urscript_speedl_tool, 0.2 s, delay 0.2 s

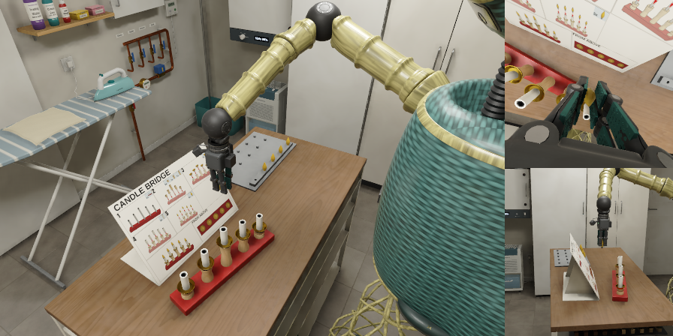R -106 711 860, 0 100 1, 47 -1 88, 15. Base. Camera 947, -1 60 80, 100 1 0

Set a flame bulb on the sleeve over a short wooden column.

speedl(in_tool([0.024, -0.238, 0.003, 0.00, -0.01, -1.07]), a=5)
rq_move(255)
set_base([0.000, 0.000, 0.00])
